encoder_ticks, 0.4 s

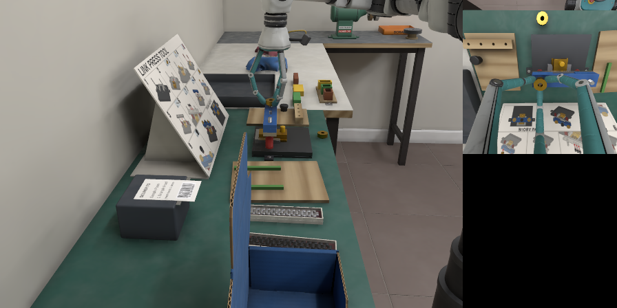R joints 87 78 -76 105 -91 95 145, 471 -383 106, 3 1 -100, 47 88 2, 23, tips 0 -17 199, 15 10 198, -17 9 199. Torso joints 282. Base. Camera 410 744 480, 14 -89 -43, -99 -15 -2
3039,2932,1186,3243,1014,3124,3696,23,0,-17,199,15,10,198,-17,9,199,282,0,0,2048

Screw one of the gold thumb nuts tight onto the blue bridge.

3030,2931,1196,3245,1012,3128,3963,9,0,1,193,-7,-3,188,9,-5,189,282,0,0,2048
